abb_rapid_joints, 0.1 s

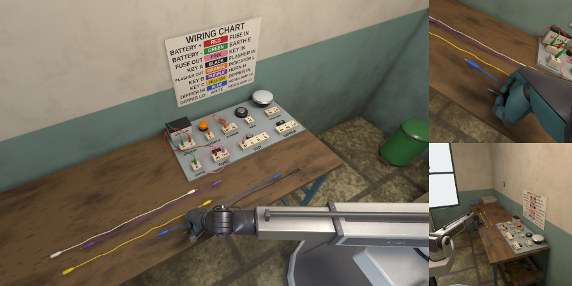R joints -64 85 184 -21 -54 70, 421 689 -6, -13 31 -94, 98 16 -8, 0, tips 19 37 103, 19 58 102, 7 32 73, -8 28 67, -17 30 58. Torso joints 546. Base. Camera 120 691 841, 61 -23 -76, -38 -92 -3
MoveAbsJ [-64.0,84.9,183.6,-21.0,-53.7,69.7], vmax, fine, tool0;
g_MoveTo 0.0;
Set_thumb [18.7,37.4,102.7];
Set_index [19.3,57.5,102.0];
Set_middle [6.8,31.8,72.8];
Set_ring [-7.8,27.9,66.7];
Set_little [-16.5,30.3,58.1];
Set_torso [545.7];
Set_base [0.0,0.0,0.0];

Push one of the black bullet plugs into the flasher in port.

MoveAbsJ [-63.9,84.9,184.1,-20.9,-53.8,69.6], vmax, fine, tool0;
Set_thumb [18.9,44.9,98.9];
Set_index [20.7,49.7,98.2];
Set_middle [6.8,32.3,70.8];
Set_ring [-8.0,28.0,64.5];
Set_little [-16.1,30.7,58.2];
